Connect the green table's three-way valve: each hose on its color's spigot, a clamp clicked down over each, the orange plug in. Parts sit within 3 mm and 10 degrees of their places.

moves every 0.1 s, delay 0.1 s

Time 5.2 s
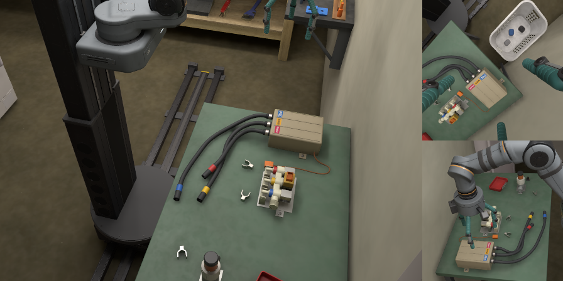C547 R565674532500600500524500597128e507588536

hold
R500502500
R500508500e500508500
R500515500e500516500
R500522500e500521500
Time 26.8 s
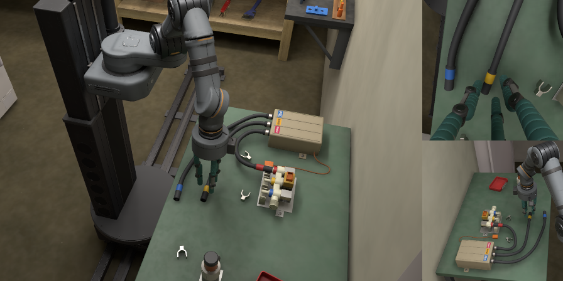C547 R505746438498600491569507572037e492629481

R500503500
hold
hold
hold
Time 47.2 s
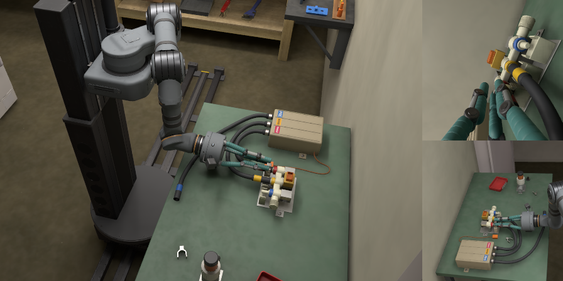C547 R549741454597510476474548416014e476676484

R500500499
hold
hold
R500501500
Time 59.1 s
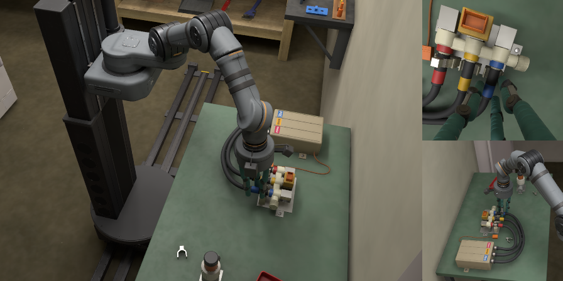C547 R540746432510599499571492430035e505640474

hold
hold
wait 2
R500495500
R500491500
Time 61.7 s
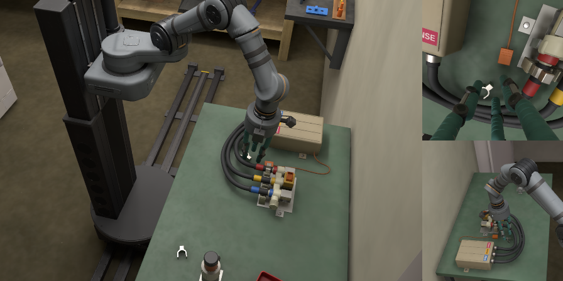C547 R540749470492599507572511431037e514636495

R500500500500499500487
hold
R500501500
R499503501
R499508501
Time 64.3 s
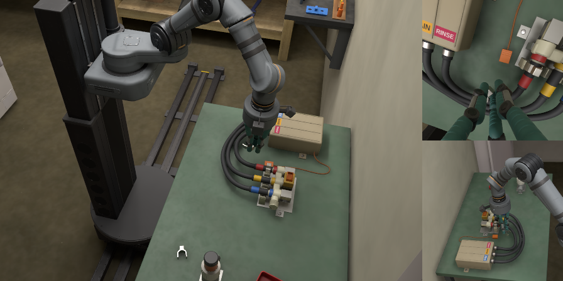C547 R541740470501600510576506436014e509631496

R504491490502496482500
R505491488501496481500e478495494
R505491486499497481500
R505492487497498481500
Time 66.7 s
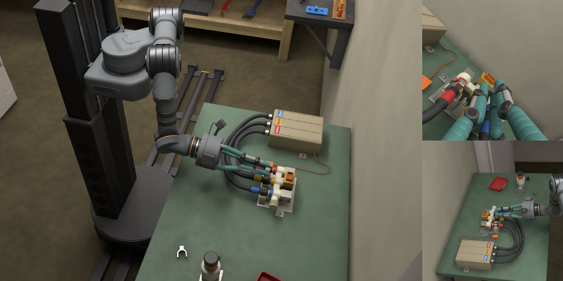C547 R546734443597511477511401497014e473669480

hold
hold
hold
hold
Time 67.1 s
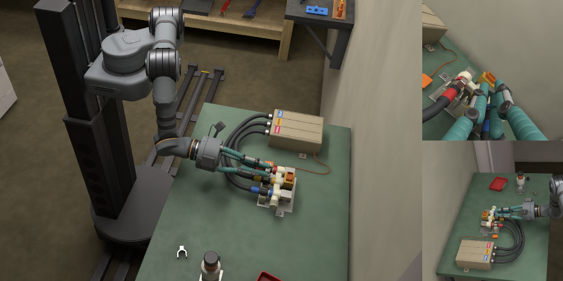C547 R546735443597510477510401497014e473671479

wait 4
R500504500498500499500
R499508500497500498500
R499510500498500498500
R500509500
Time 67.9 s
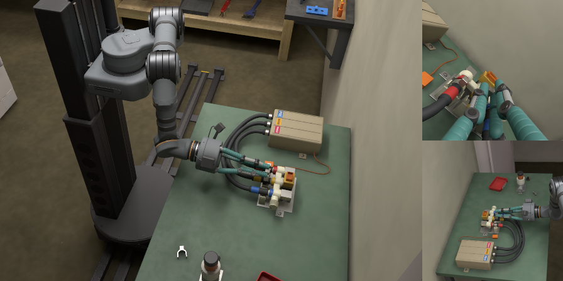C547 R546736443597509477509400499014e473674479

R500509500
R500508500
R500508500
R500508500500500501500
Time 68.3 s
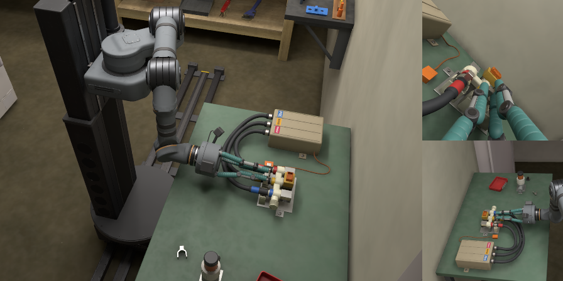C547 R546740443597508477508400500014e473678478

R500509500500500503500
R500513500501500504500
R501516500502500505500
R501519500502500506500
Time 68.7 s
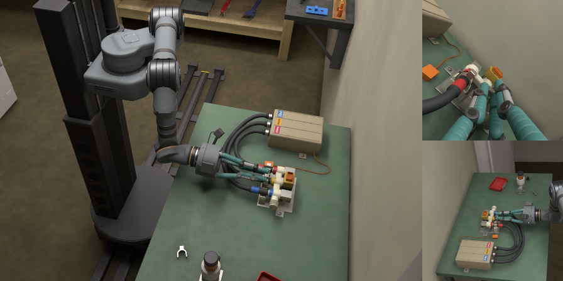C547 R546741443597507477507400500014e473680478

R501520501
R501521500501500507500
hold
hold
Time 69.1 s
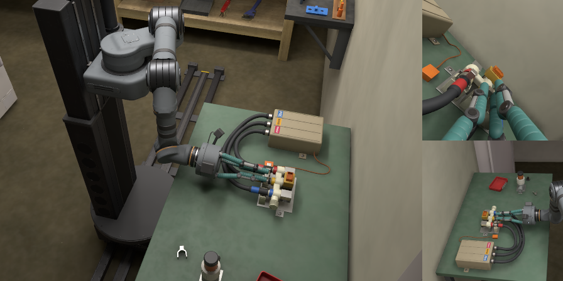C547 R546741443597508477508400500014e474680477

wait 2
R500520500
R500514500501500504500
R500507500501500502500
R499502500500500501500
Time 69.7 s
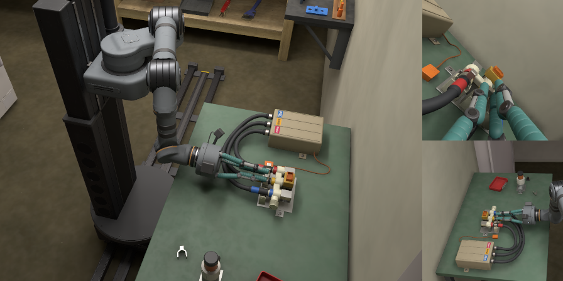C547 R546741443597508477508400500014e474680478

R499499500500500500500
R499498500
hold
hold
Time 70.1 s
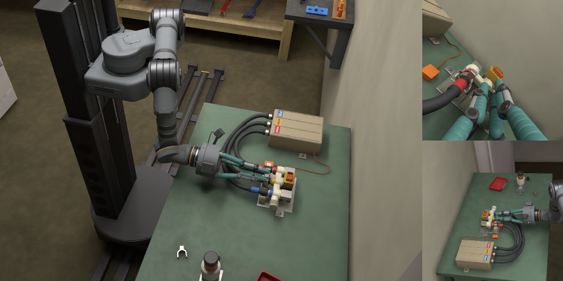C547 R547741443597508477509400500014e473679478

hold
R499499500500500499510
R499500500
R499501500
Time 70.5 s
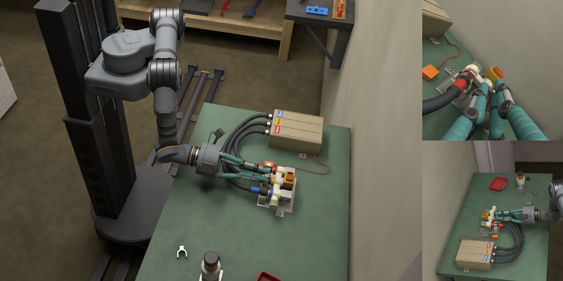C547 R546741443597508477508400500017e473679478

hold
hold
hold
hold
hold
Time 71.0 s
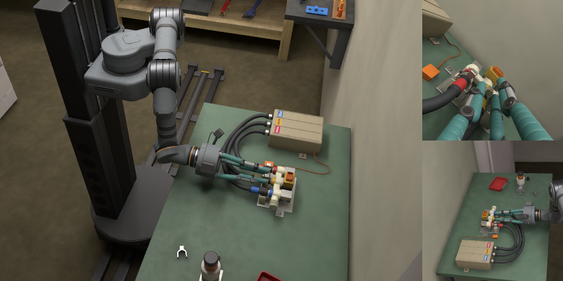C547 R546741443597508477508400500024e473679478

R498497501
R495492501
R492488501498499501500
R491488500497497503500
R491492497495493507500
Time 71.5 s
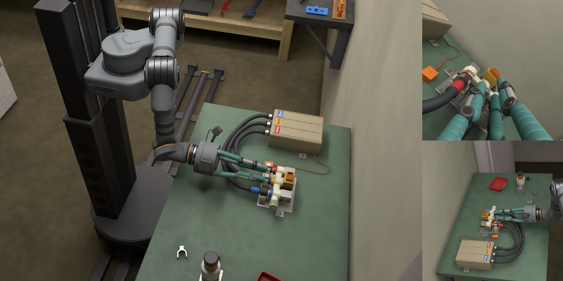C547 R544738444597508477508400501024e471676478

R490497493492489510500
R488500489490488511500
R486500487490488512500
R483500485490488512500e494491493
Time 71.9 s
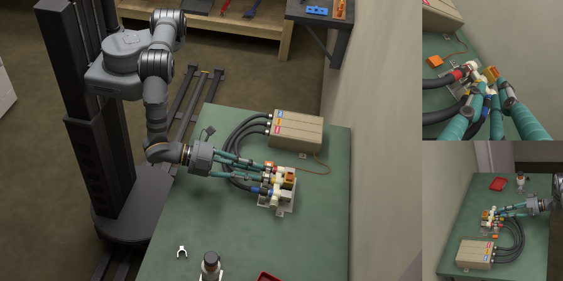C547 R540736441598519489520403514024e468670476

R482500484490488512500
R482500484491488512500
R482500483490488512500
R482502483490489511500
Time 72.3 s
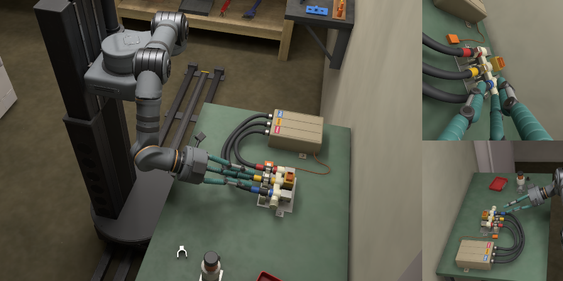C547 R533736435594535503533411532024e466666472

R482501484490489511500
R482501484490488512500
R482502483490488512500
R482503483491489512500
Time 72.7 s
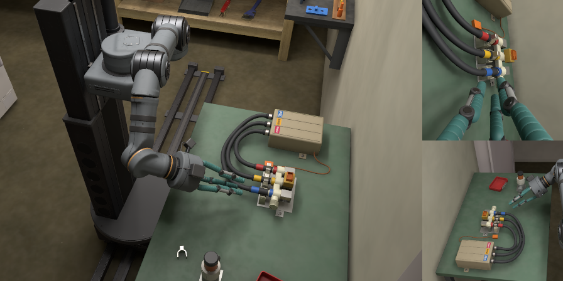C547 R525736427585552512539424551024e466664466

R482502483490489512500
R482503483490488511500
R481504483490488511500
R481504483490488512500
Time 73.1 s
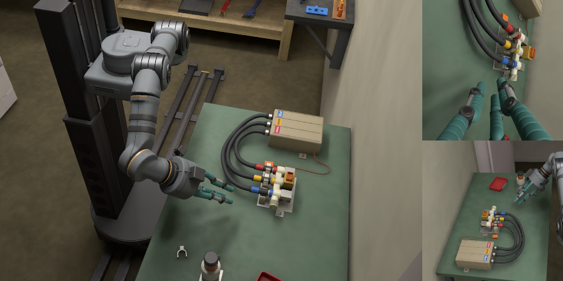C547 R517737420572568517541439568024e468662460

R482503483490488512500
R481504483490489512500
R481505482490489512500
R481504482490488512500
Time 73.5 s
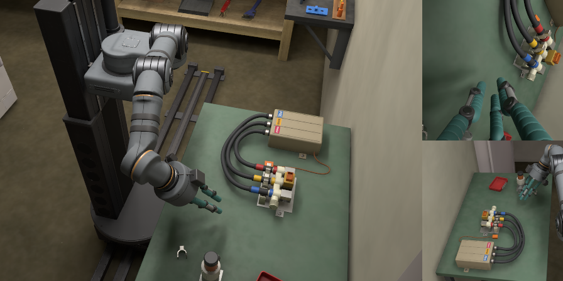C547 R509739413555581518536457583024e469661455

R481505482490488512500
R481506482490489512500
R482505483490489511500
R481505482490488512500
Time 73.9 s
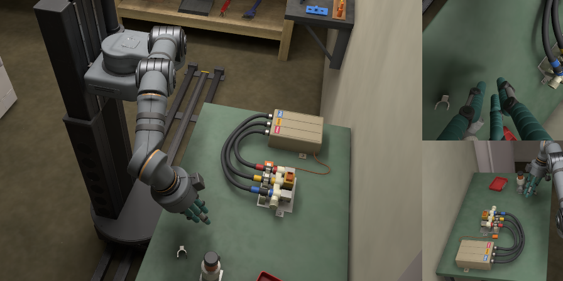C547 R500741405538592513527476593024e472660452

R481506482490488512500
R482506483490488512500
R483506484490488512500e509505505
R487504487490488512500
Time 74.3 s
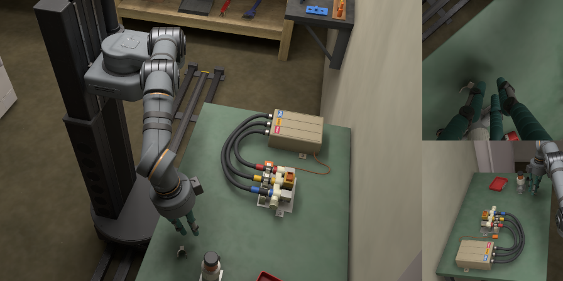C547 R492744397520598504512493599024e474660452

R490505490490489512500
R494508495491491510500
R497509497493493507500
R499508499497496504500
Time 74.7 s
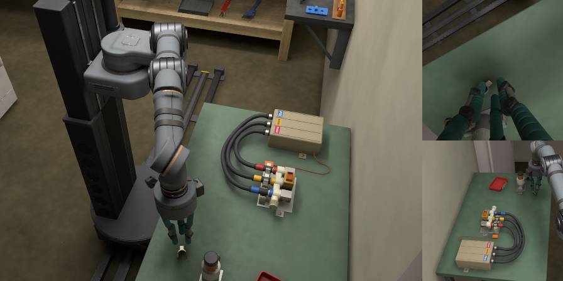C547 R488746393504600492495508600024e479661456

R499507499
hold
hold
R501500501
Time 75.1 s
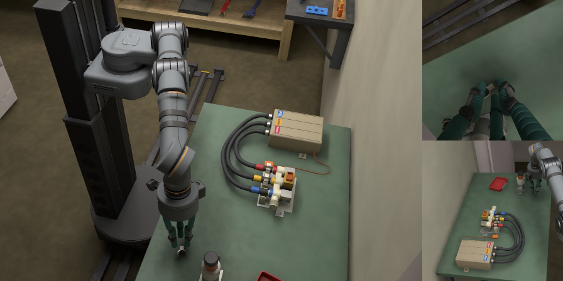C547 R487749392501599490491510599024e480663457

hold
hold
hold
R500504500
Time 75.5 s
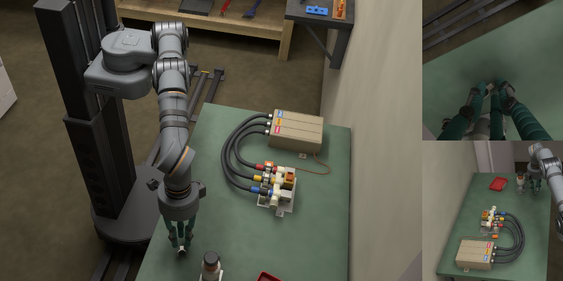C547 R488749393501599490491510599024e480663457

R500509500
R500512500500501500500
R500512500
R500509500
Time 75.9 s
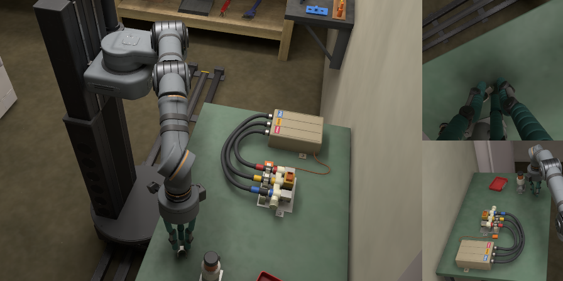C547 R488753393501600490492510599024e480665457

R500505500
R501502500
hold
hold
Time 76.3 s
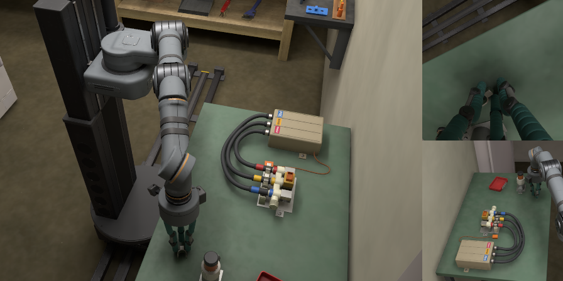C547 R488755393501599490492510599024e481666456

hold
R500500500500500500488
hold
hold
hold
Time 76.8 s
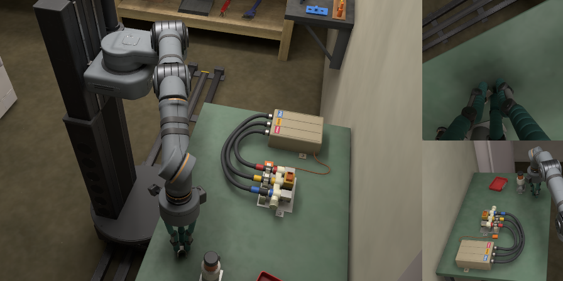C547 R488755393501599490492510599016e481666456

hold
hold
R499495500500500500492
R500490500
R501485501501501499500
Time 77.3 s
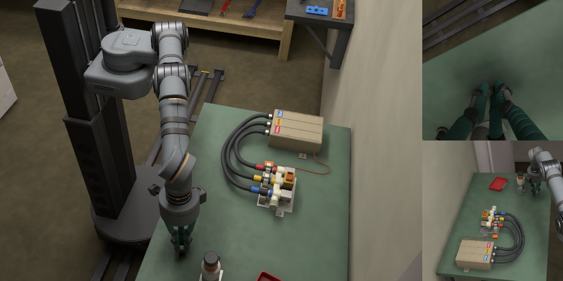C547 R488754393501599490492510599015e481666457

R502484502502503497500
R505488504505507493500
R509492507508510490500
R513493510510512489500
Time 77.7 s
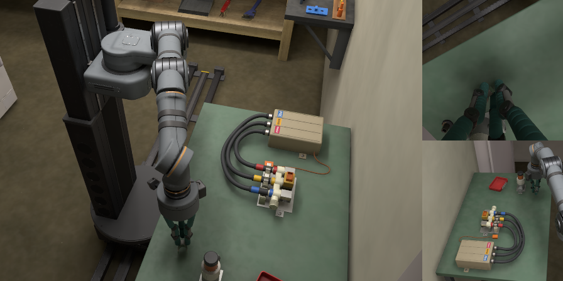C547 R489748394505600493498507600014e479662456

R517492512510512488500
R519492514510512488500
R519492514510512488500
R519492514510512488500
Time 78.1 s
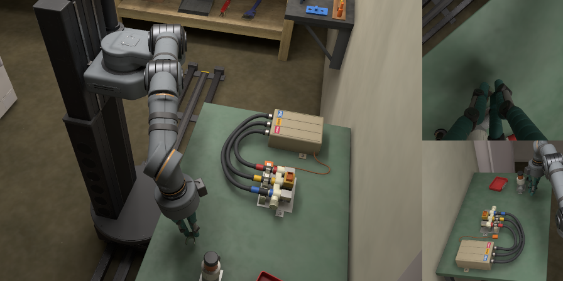C547 R495745399521598505515492598014e476661452

R519493514510512488500
R518493514510512488500
R518493514510512488500e493506503
R519493514510512488500e494507505
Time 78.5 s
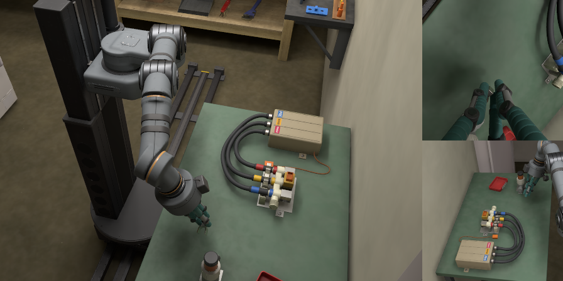C547 R504742405539591513530474592014e473660452

R520493514510512488500e494503504
R519494514510512489500e495501505
R519494513510512489500e496504508
R519493513510512488500
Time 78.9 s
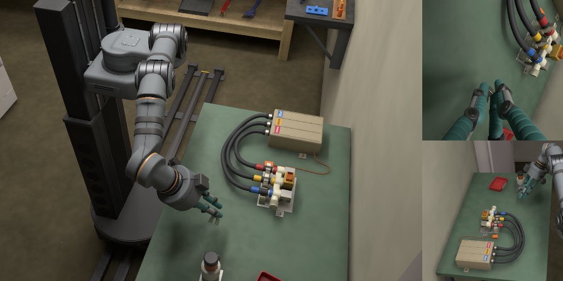C547 R512739411557581517539455580014e471662454

R519495513509512488500
R518495513509512488500
R518495513510512489500
R518496513510512488500
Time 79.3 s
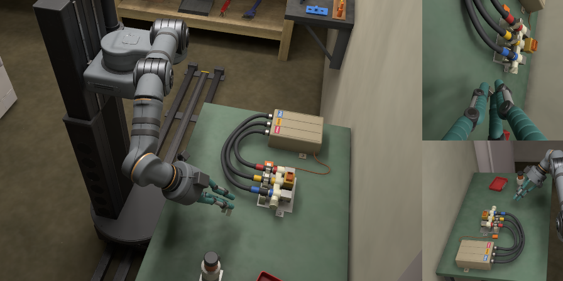C547 R520736416573567516543437565014e469664458

R519496513510511488500
R518496513510511489500
R518496513509512489500
R518497513509512488500
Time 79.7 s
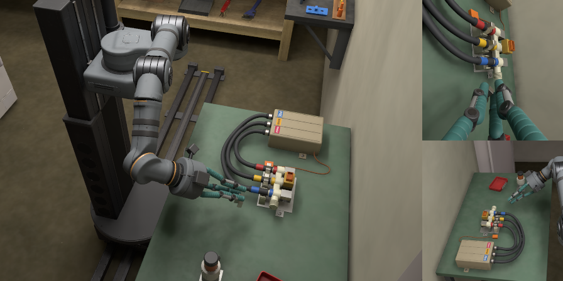C547 R528735422585551511541422547014e468666464

R519497513510512488500
R518497512510512489500
R518497512510512489500
R517498512510512488500
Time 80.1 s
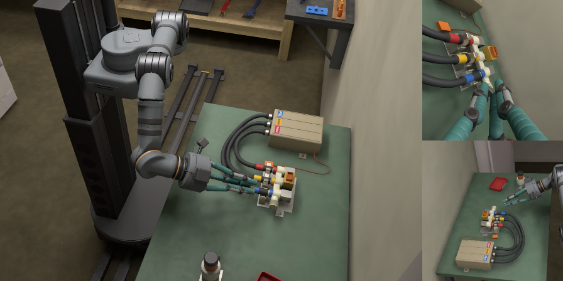C547 R536733427594535501534410527014e468668470

R516499511509512488500
R513499508509512489500
R510499506509512489500
R506502503508510491500
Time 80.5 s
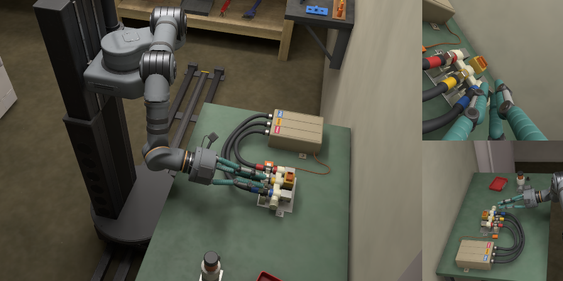C547 R543733432597520487521403509014e470670476

R503505502506507493500
R501505500504504496500
R500505500
hold
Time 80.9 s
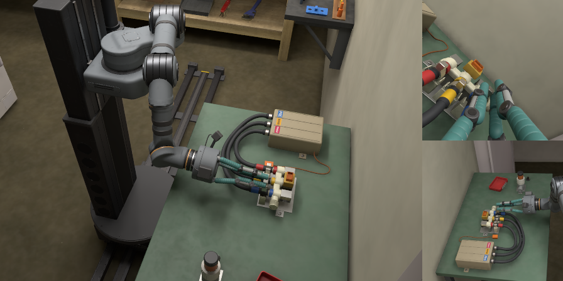C547 R544734432597511477511401498014e471674478

hold
hold
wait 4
R500504500501500497500
R499508500501500495500
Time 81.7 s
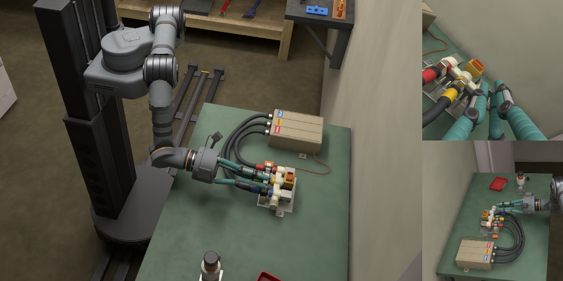C547 R544735433597511477511401497014e471675477

R499510500501500496500
R500509500
R501509500
R500508500
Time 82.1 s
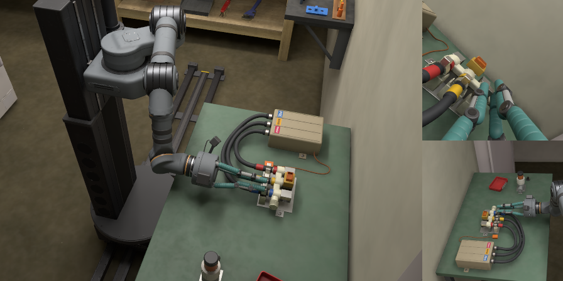C547 R544738433597506477506400496014e471681476

R500509500
R500508500500500501500
R501510500500500503500
R501513500501500504500
